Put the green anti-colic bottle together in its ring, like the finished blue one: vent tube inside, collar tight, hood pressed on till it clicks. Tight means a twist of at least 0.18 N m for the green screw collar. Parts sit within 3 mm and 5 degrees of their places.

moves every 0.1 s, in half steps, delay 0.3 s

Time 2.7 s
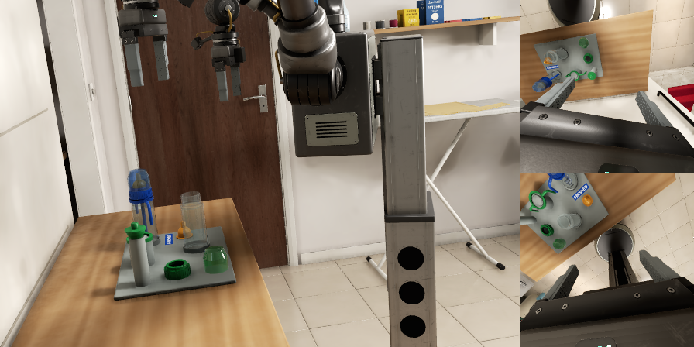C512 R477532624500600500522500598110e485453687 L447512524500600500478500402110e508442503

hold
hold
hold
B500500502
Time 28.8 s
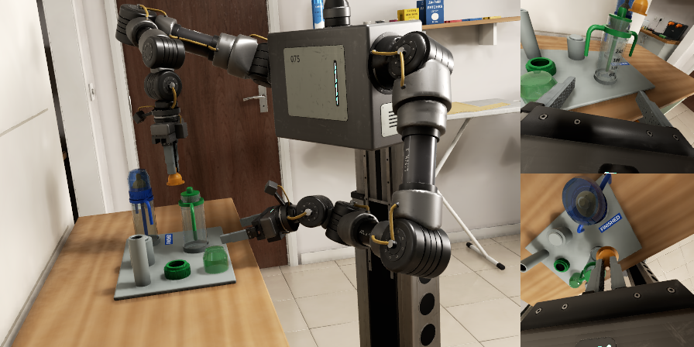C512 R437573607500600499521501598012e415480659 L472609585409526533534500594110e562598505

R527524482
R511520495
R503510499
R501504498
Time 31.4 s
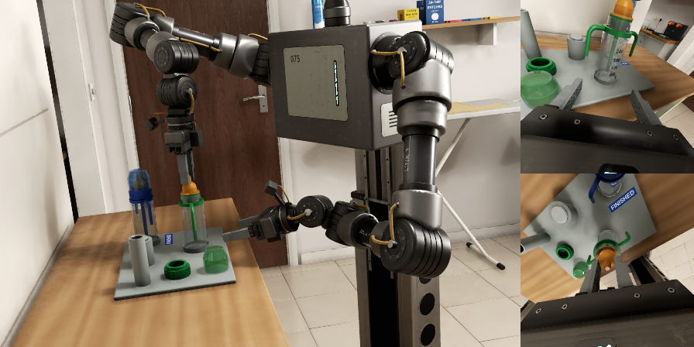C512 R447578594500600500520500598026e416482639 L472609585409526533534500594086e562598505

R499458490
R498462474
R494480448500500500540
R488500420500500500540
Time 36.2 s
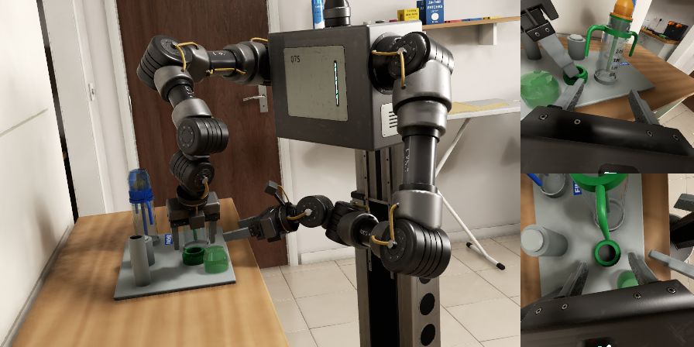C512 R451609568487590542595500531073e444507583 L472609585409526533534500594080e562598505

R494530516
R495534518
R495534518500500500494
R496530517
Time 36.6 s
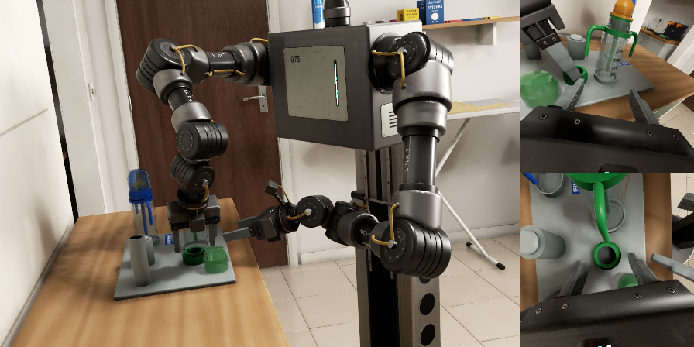C512 R450612570487590542595500531073e443509583 L472609585409526533534500594080e562598505

R497522512
R497512508
hold
hold
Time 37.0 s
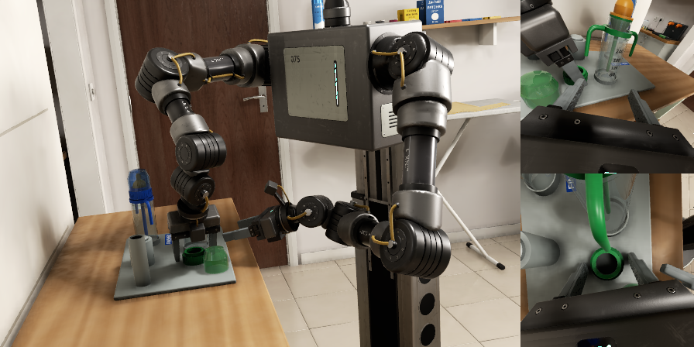C512 R449619574487590542595500531073e441514585 L472609585409526533534500594080e562598505

R500502500500500500494
hold
R500502500500500500494
hold
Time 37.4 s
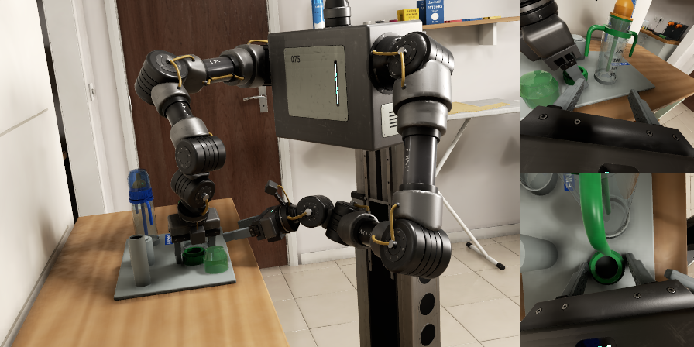C512 R449620574486590542595500531067e441515585 L472609585409526533534500594080e562598505

R500502500500500500494
hold
R500502500500500500494
hold
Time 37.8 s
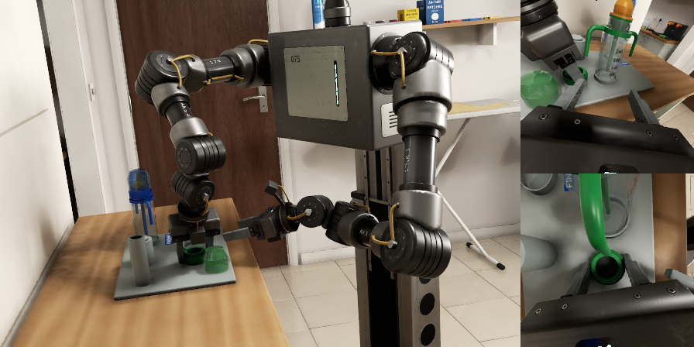C512 R449620574486590542595500531056e441515585 L472609585409526533534500594080e562598505

hold
R489486488 L485504504
R478468476 L469508511
R473444468 L450512517
R477430470 L440516522
R483410482500494500500 L430516526
R492398497500488500500 L427514526e435492529
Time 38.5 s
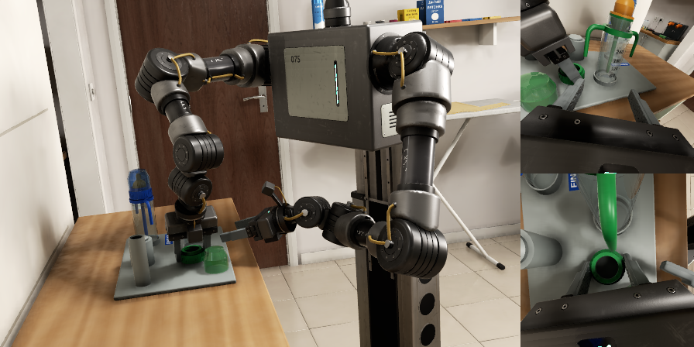C512 R447618572486590542595500531056e441513585 L469610586409526533534500594080e560598506

R498390513500480500500e510392521 L430510526e438488528
R502392526502474501500e517384526 L441508523499500497494
R505398539502470501500e512392537 L456502516
R508402549501470498500e504398551 L469500511
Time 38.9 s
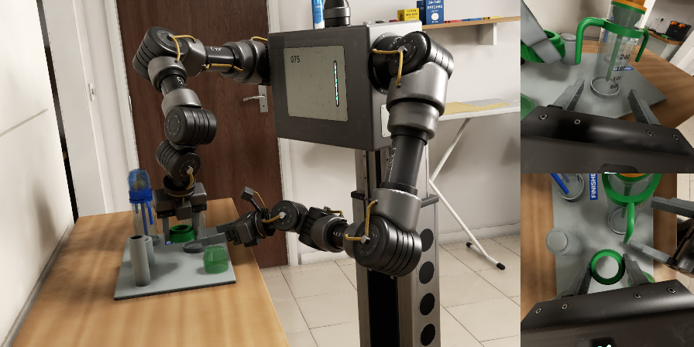C512 R444604568485590541594500533056e442499586 L457613590409525533534500594080e549597511

R508408560501470498500e498408561 L484500506500500500494
R509414566501470498500
R511432567502474501500 L500500500500500500494
R510454564503478499500
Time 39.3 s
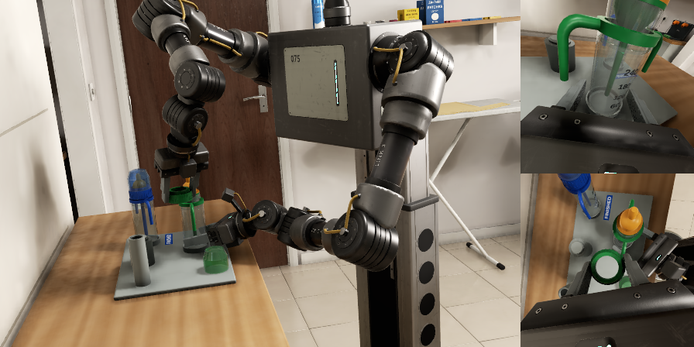C512 R444580575477590537585501552056e444477593 L446614594409526533534500594074e540595515

R508484556501482498500 L501500498500500500494
R508512546501484498500
R503540528500488500500 L500500500500500500494
R502558511500492500500
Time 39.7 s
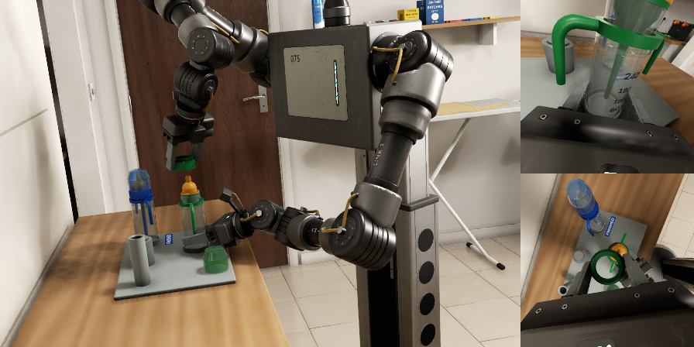C512 R446567587470590533575501566056e443463606 L445614595409526533534500594063e540595516

R500560500 L500500500500500500494
R501546498500498500500
R500528500
R501514503
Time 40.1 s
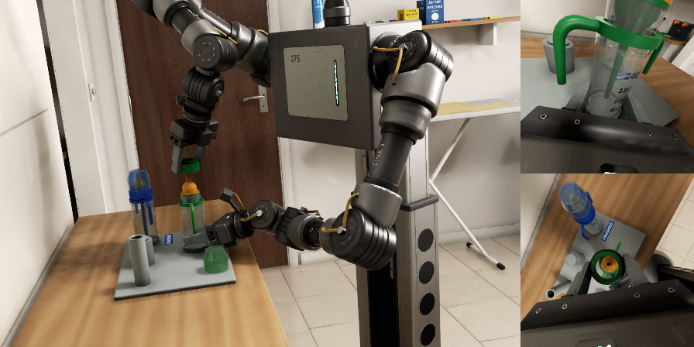C512 R447572595468590530568500574056e440467606 L445614595409526533534500594057e540595516

R500504500
hold
hold
R500500500
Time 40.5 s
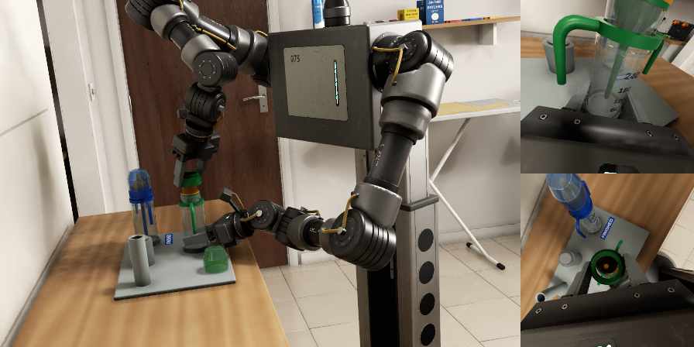C512 R447579595467590529567500574056e438473603 L445614595409526533534500594057e540595516

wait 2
R499510502
R499522502e499514490
R499532502
R500534500
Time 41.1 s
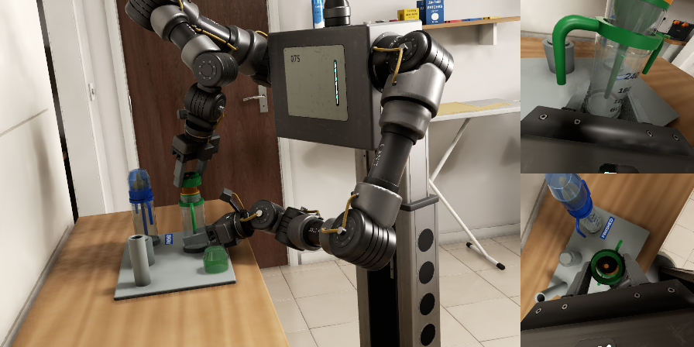C512 R447579595467590529567500574056e438473603 L445614595409526533534500594057e540595516

R500530500
R500522500
hold
hold
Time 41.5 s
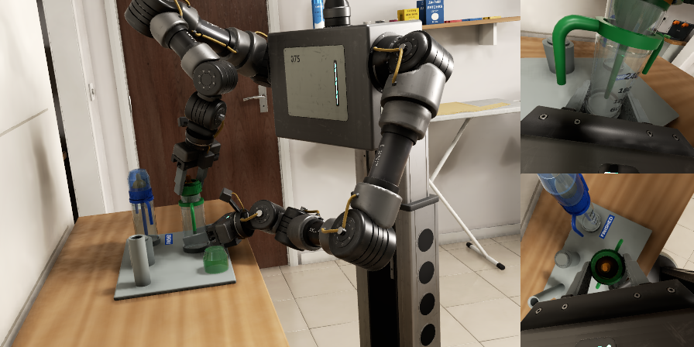C512 R447584595467590530567500574056e438477600 L445614595409526533534500594057e540595516

R501508503501500498511
hold
hold
R501506503
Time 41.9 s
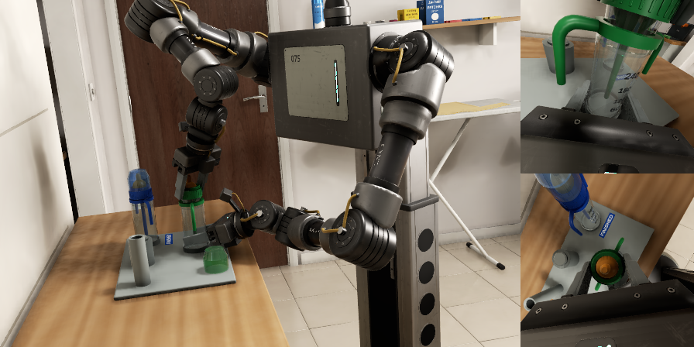C512 R447586595467590529567500574056e437479599 L445614595409526533534500594057e540595516

R500500500498500499500
R501498498491500492500
R501500498483500482500
R501500498479500477500
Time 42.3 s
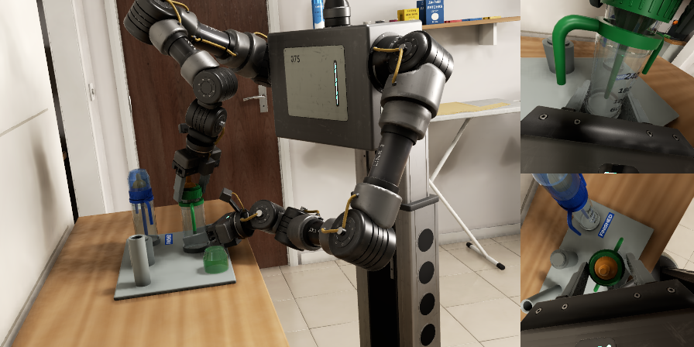C512 R447588595468590530567499574067e437480599 L445614595409526533534500594057e540595516

R500500500478500476500
R501498498478500476500
R502498497478500476500
R504498498478500476500
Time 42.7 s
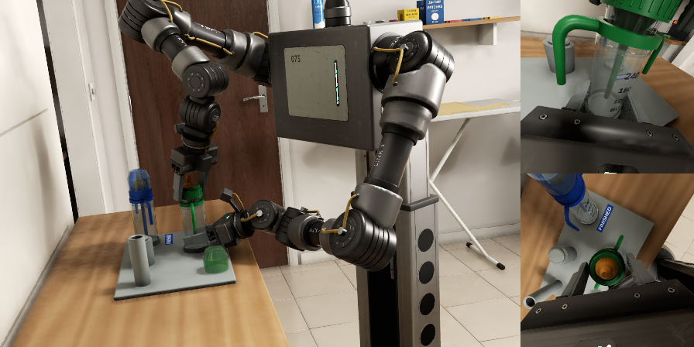C512 R447587594475594523567500574067e430479608 L445614594409526533534500594057e540595516

R504498498479498477500
R503498499487492484500e479508556
R501500498494484494500
R501500498498478499500
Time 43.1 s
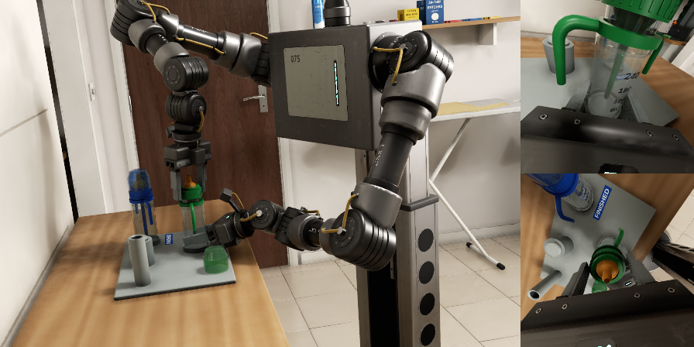C512 R447587594493600506567500575067e420481626 L445614595409526533534500594057e540595516

R501500498500478500500
R500500500500484500500
hold
hold
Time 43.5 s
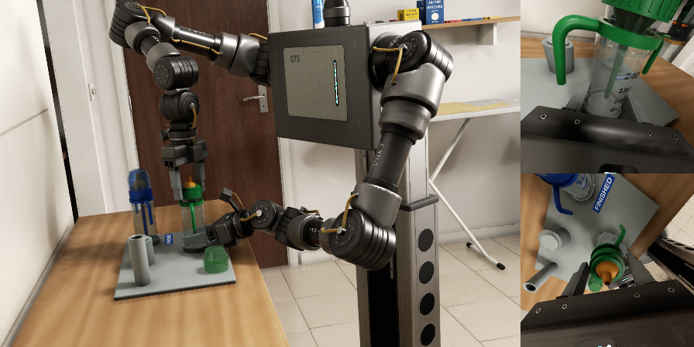C512 R448587594500600500559500581067e417482634 L445614595409526533534500594057e540595516

R500500500500500500494
hold
R500500500
hold
hold
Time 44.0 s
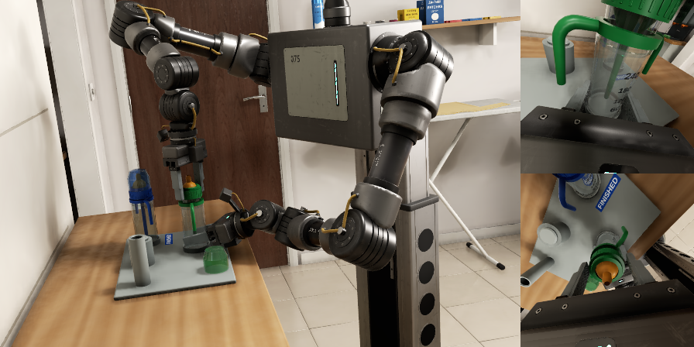C512 R448587594500600500553500585067e417482634 L445614595409526533534500594057e540595516

R500500500500500500494
hold
R502500501500500500494
hold
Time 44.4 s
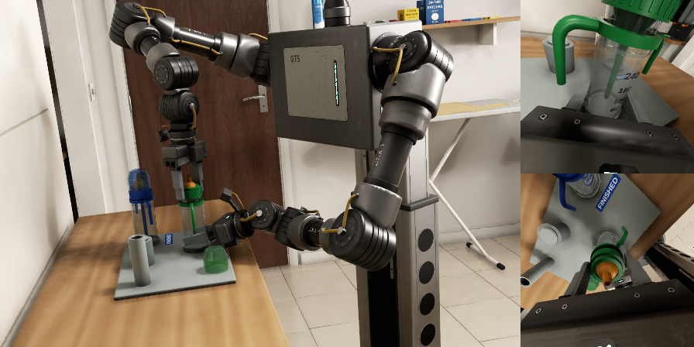C512 R448587594500600500553500585061e417482634 L445614595409526533534500594057e540595516

R500500500500500500494
R500500500500506500500
R500500500501528498500
R500500500500556500500
R500502500500584500500e502498497
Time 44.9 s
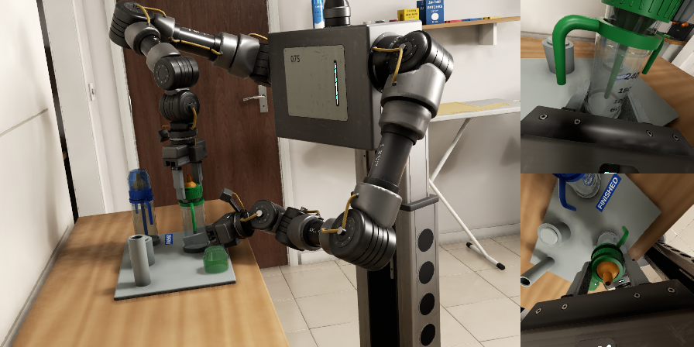C512 R448587594500600500553500585056e417482634 L445614595409526533534500594057e540595516

R502502501500606500500
R500504500500614500500
R500504500500618500500
R500504500500618500500e501502496
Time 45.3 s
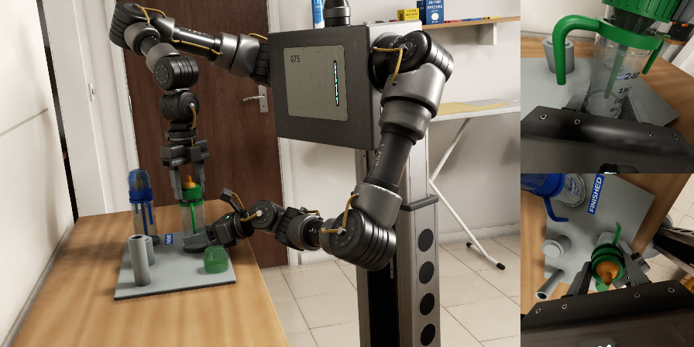C512 R448587594500600500573500568056e417482634 L445614595409526533534500594057e540595516

R500504500500618500500
R498504499500618500500
R497506501500620500500e501500498
R497506501500620500500
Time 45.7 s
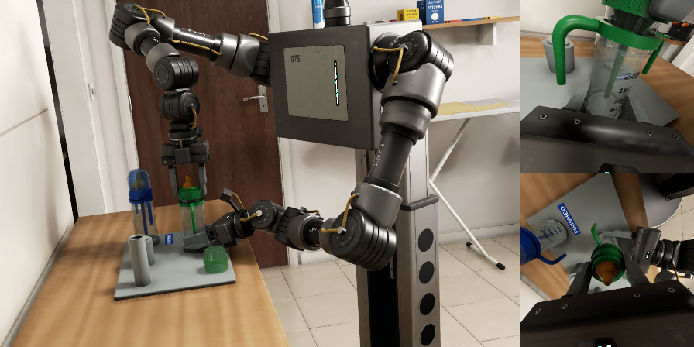C512 R448587594500600500600500496056e417483634 L445614595409526533534500594057e540595516

R497506501502618501500
R497506501502620501500
R496506502502620501500e499502497
R496506502500620500500
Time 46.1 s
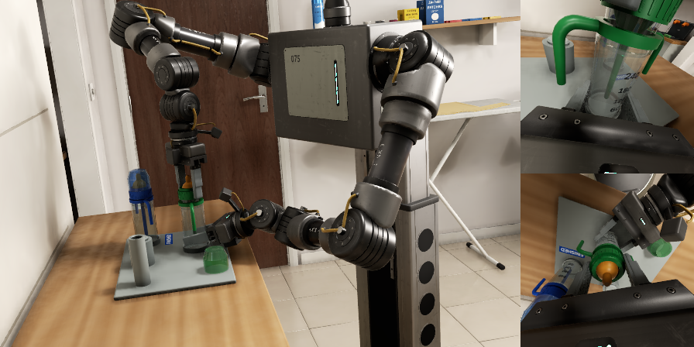C512 R448587594500600500565499424056e417482634 L445614595409527533534500594057e540595516

R496506502500618500500
R496506502502618501500e499504494
R496506502503618499500
R498506503503618499500e501500496
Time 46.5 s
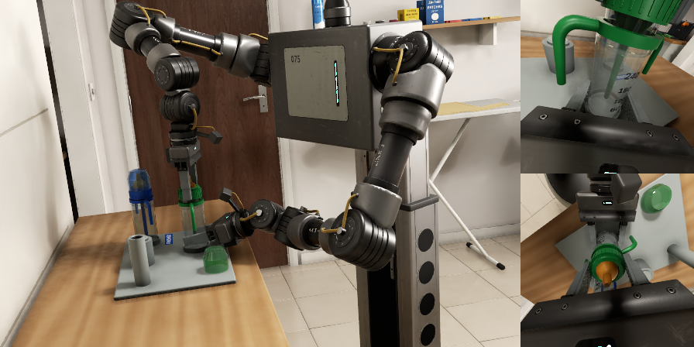C512 R448587594500600499478500403056e417483634 L445614595409527533534500594057e540595516

R497506505502616501500
R498506506502600501500
R498506503503578499500
R498506503503546499500
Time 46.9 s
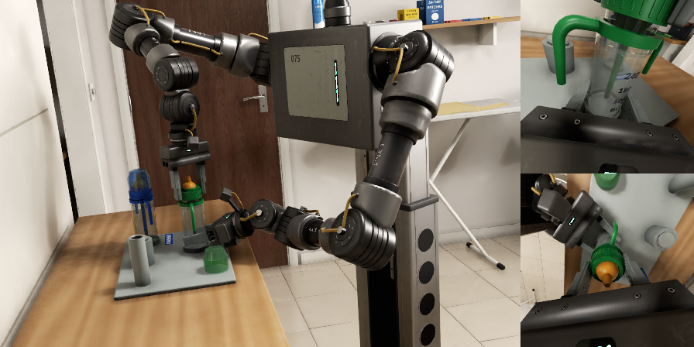C512 R448588593500600500414500450056e417483633 L445614595409527533534500594057e540595516

hold
R499506504500504500500
hold
hold
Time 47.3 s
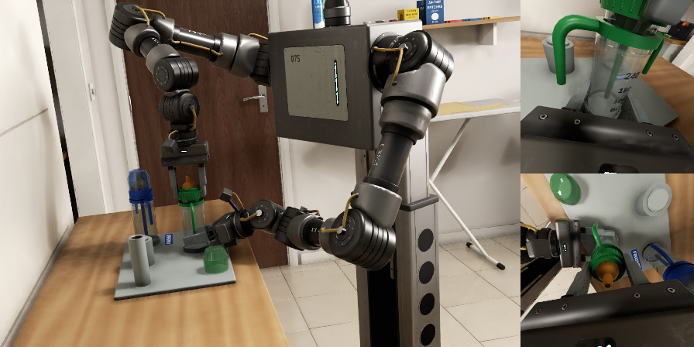C512 R448588593500600500400500503056e417484633 L445614595409526533534500594057e540595516

R499506504502498501511
hold
hold
R499504502501500498500
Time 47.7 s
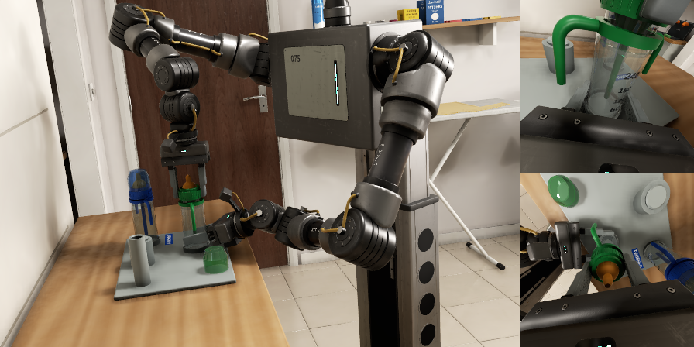C512 R448588593500600499400500505056e417484634 L445614595409526533534500594057e540595516

R500500500501486498500e502492501
R500498500500462500500
R500498500500434500500
R500498500500410500500
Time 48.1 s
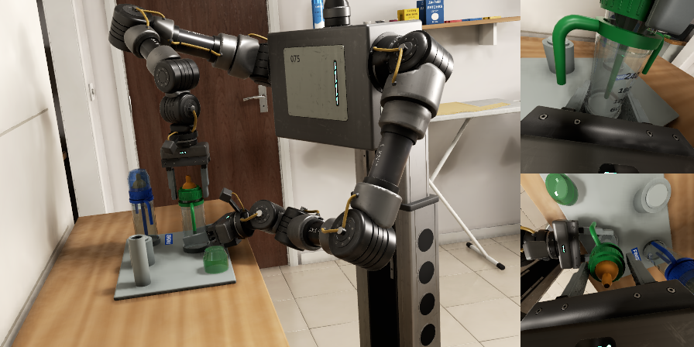C512 R448589594500600500400500504067e417484633 L445614595409526533534500594057e540595516

R500500500500396500500e500496500
R500500500500388500500
R500500500500388500500
R500498500500388500500
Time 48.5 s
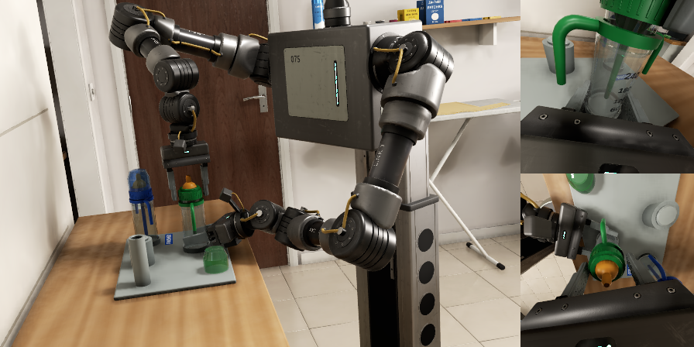C512 R448588594500600501406500465067e417484633 L445614595409526533534500594057e540595516

R500498500498390499500e502496501
R500500500500390500500
R500500500500390500500
R500500500500390500500
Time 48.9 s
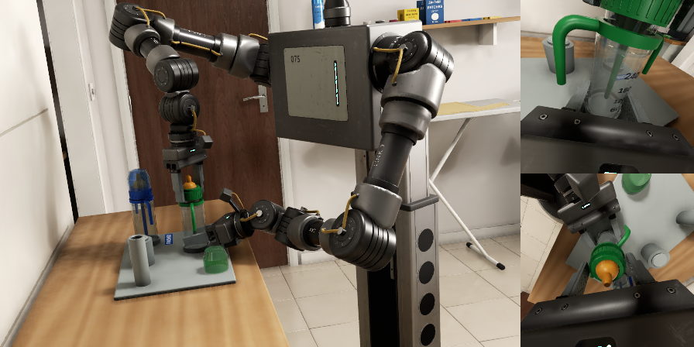C512 R448588594500600501449501414067e417484633 L445614595409526533534500594057e540595516

R500500500500390500500e499498502
R500500500500390500500
R500498500500388500500
R500498500500390500500e502496501
